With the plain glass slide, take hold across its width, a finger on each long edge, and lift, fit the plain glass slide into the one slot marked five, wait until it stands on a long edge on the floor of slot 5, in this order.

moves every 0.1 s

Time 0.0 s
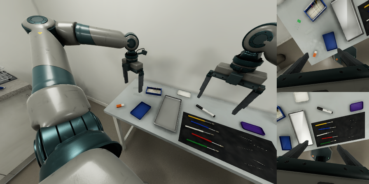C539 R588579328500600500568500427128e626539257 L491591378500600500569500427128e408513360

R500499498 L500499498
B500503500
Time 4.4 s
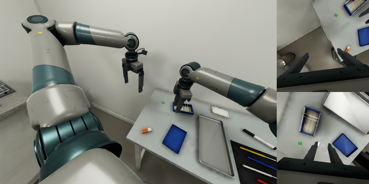C539 R559619355500600499490499400044e602551280 L491591378500600500569500427128e408513359

R476535521501520500500
R481535517501516499500e472529514
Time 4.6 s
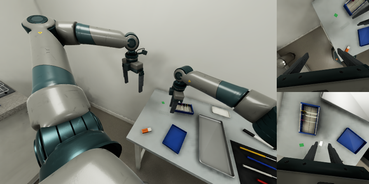C539 R555626359500600499478499403044e596554283 L491591378500600500569500427128e408513359

R486534512501511499500e478529509
R492528506501506500500e487522504
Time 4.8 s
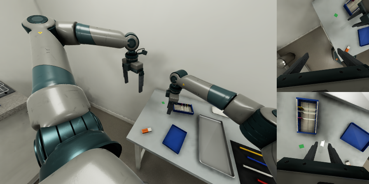C539 R553631360500600499472499404044e592560285 L491591378500600500569500427128e409513359

R497520502
R499510499
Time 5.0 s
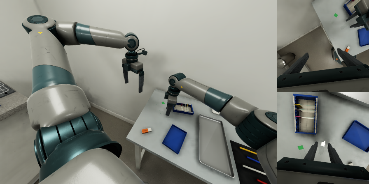C539 R552636361500600500470500405044e591563285 L491591378500600500569500427128e408513359

hold
hold
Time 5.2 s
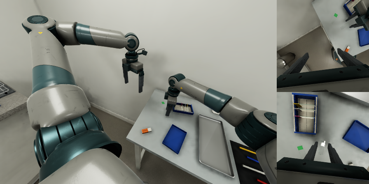C539 R552636361500600500470500405044e591564285 L491591378500600500569500427128e408513360

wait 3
R500498498
R500497497
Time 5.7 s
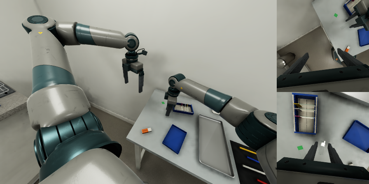C539 R552636361500600500470500404044e591564285 L491591378500600500569500427128e408513360

hold
hold
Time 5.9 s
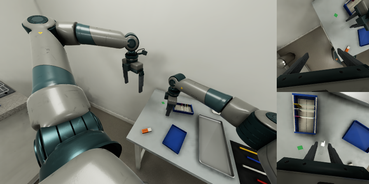C539 R552636361500600500470500404044e591563285 L491591378500600500569500427128e408513360

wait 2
R500502499
R500504500
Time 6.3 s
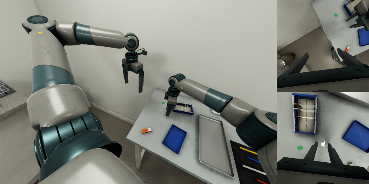C539 R552636361500600500470500404044e591563285 L491591378500600500569500427128e408513360

R500505500
R500505500
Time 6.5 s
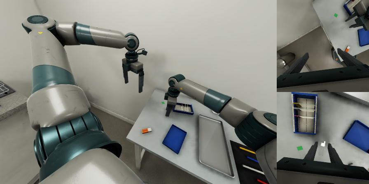C539 R552637361500600500470500404044e591564285 L491591378500600500569500427128e408513360

R500505500
R500505499
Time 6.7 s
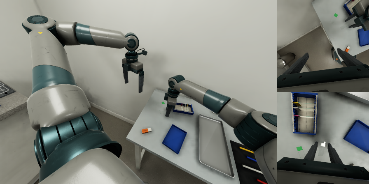C539 R552639362500600500471500404044e591565285 L491591378500600500569500427128e408513360

R500505499
R500504499
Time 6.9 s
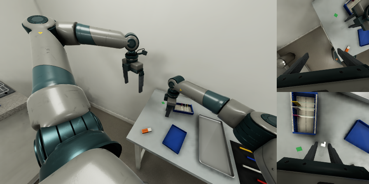C539 R552640362500600500471500404044e590565285 L491591378500600500569500427128e408513360

R500504499
R500503498
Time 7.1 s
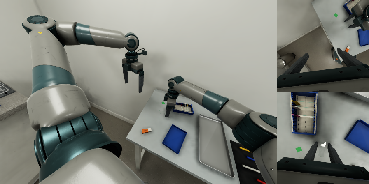C539 R552641362500600500470500404044e590566285 L491591378500600500569500427128e408513360

R500503498
R500503498
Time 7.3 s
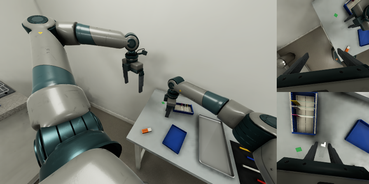C539 R552641362500600500470500404044e590566285 L491591378500600500569500427128e408513360

R500499498
hold
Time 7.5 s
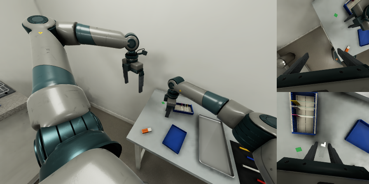C539 R552641362500600500470500404045e590566286 L491591378500600500569500427128e409513360

hold
hold
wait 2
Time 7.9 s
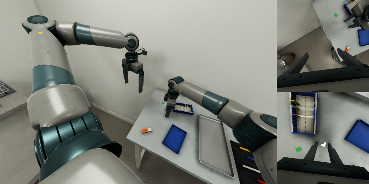C539 R552641362500600500470500404044e590566285 L491591378500600500569500427128e408513360

R500500499500501500478
hold
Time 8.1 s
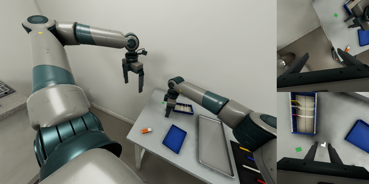C539 R552641362500600500470500405043e590566285 L491591378500600500569500427128e408513360

hold
R500500498500500500497
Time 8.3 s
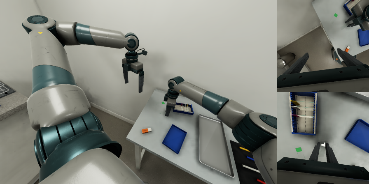C539 R552641362500600500470500405024e590566286 L491591378500600500569500427128e409513360

hold
hold
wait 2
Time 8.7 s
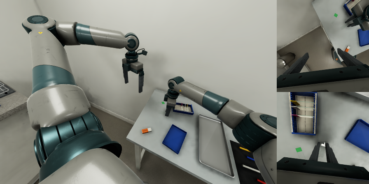C539 R552641362500600500470500405024e590566285 L491591378500600500569500427128e409513360

R500494498 L501500497499500499460
R500486498500499500500 L503502496497499497460
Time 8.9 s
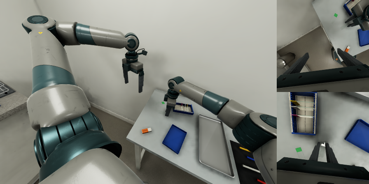C539 R552641362500600500470500405024e590566285 L491592378500600499569499427113e408513360

R497473498502495500500 L507507493494499493460
R494466498503490501500 L510510490490498489460
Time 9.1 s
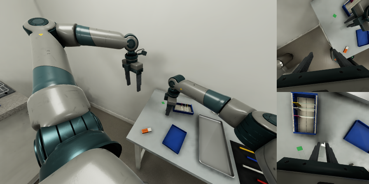C539 R552637361500600500471500404024e591564285 L492593377504600496569495428083e407515360

R490469497505486501500 L512512487488498487460
R488478497506483502500 L513513487488498486468
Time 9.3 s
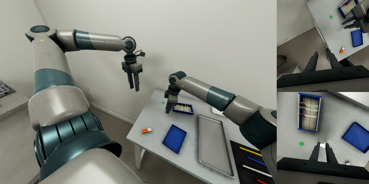C539 R550631361499600503480503402024e593560285 L494595375512599489569484430043e404522361

R487485497506481502500 L514513487488498486500
R488489496506480502500 L514512487488498486500
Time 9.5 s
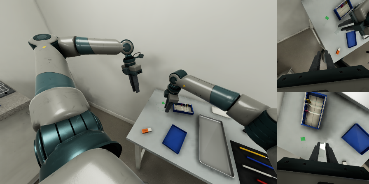C539 R548628361497600507491507401024e595559284 L497598373521596482568473432020e401529361

R487491496506480502500 L513511487487498486500
R487492496507480502500 L513511487487498486500
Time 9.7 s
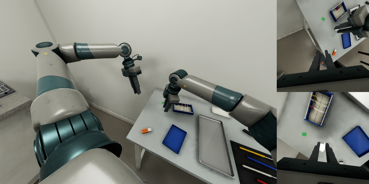C539 R546627361495599511504511401024e597559283 L499600371529592474566461436020e399537361

R486493496507480502500 L513511488488498486500
R486493496506480503500 L513511488488498486500
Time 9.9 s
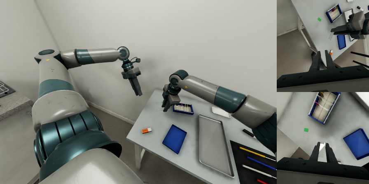C539 R543625360492599514516515403024e599559282 L502602369537587468563451440020e397544361

R486493496506481503500 L512511488488498486500
R486494496506481502500 L512511488488497486500
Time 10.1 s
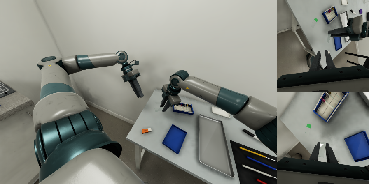C539 R541624360489598517528519406024e600559281 L504604367545581462559441445020e395552360

R486494496506480502500 L512510488488497486500
R486494496506480502500 L512510489488498486500e496523495
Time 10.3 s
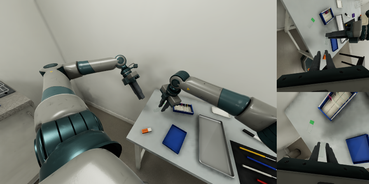C539 R538623359486597519539523411024e601560280 L506607365553573457554432451020e394560359

R486493496506480503500 L512510489487498487500e497516496
R486493495507481503500 L512510489487498487500e498518496
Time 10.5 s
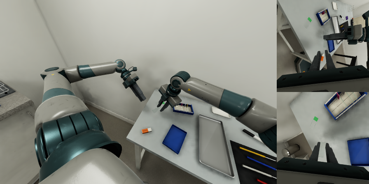C539 R536623359483596520547526416024e603561279 L508608364558567453550426455020e393563358

R487493495507481502500 L513509488488498486500e498528494
R486493495507481502500 L512509488488498486500e499533493
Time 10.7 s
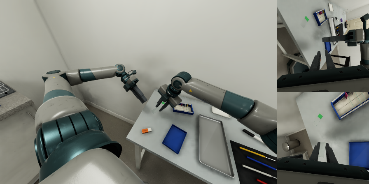C539 R533621358478595523559532425024e604562278 L511611362565555447542417464020e392568357

R487494496506482502500 L511509488489498488500
R489495496505485502500 L511508489491498490500
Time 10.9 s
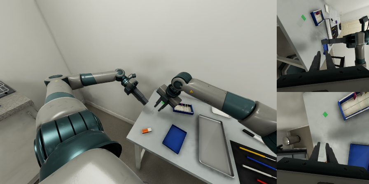C539 R531620358475594523565534432024e604562278 L513612360569548445537412470020e392574355

R492496497503489501500 L510506490494499493500
R495497497502493501500 L509505491
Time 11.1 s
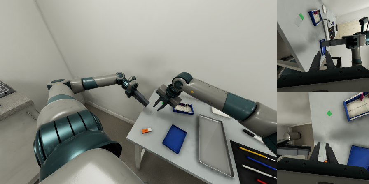C539 R529620357471593524571537441024e605563277 L515614358572539443531408476020e393580354

L508503492
L507502493
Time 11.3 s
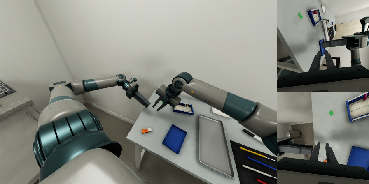C539 R528619357470593523573538443024e605563277 L517615357573538443530408476020e394582354

R500499498 L505501495
L503501496
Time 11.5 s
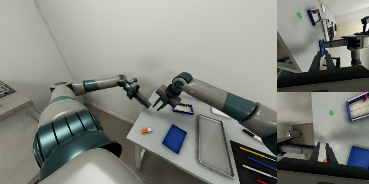C539 R528619357470592523573538443024e605563277 L518615356573538443530408476020e394583354

hold
hold
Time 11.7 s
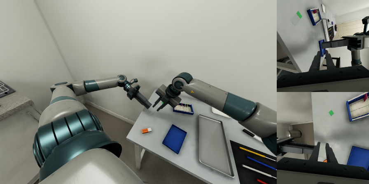C539 R528619357470592523573538443024e605563277 L518616356573538443530408476020e395583354

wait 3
L499498498
L499497497
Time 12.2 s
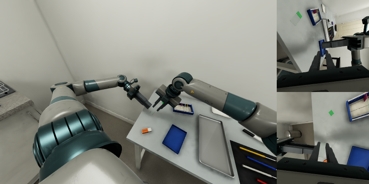C539 R528619357470593523573538443024e605563277 L518616356573538443530408476020e395583354

hold
hold
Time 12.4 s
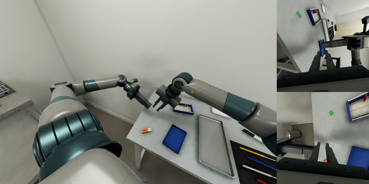C539 R528619357470593523573538443024e605563277 L518615356573538443530408476020e394583354

hold
L504502494
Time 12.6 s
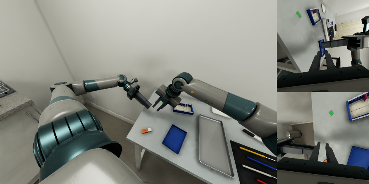C539 R528619357470593523573538443024e605563277 L518615356573538443530408476020e394582354

L509505489500499500500
L512506487
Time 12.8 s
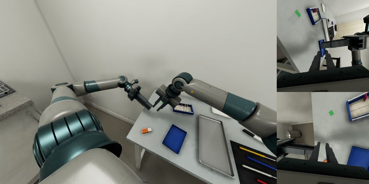C539 R528619357470593523573538443024e605563277 L520616354573538443530408476020e395584354

L511505488
L508503491
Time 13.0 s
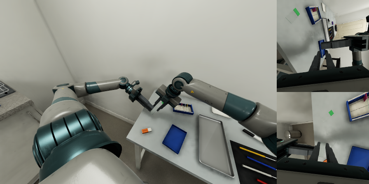C539 R528619357470593523573538443024e605563277 L522618352573538443530408477020e396585354

L505502494
hold
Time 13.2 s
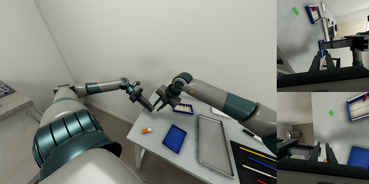C539 R528619357470593523573538443024e605563277 L523618351573538443530408477020e396586354

L500500498
hold
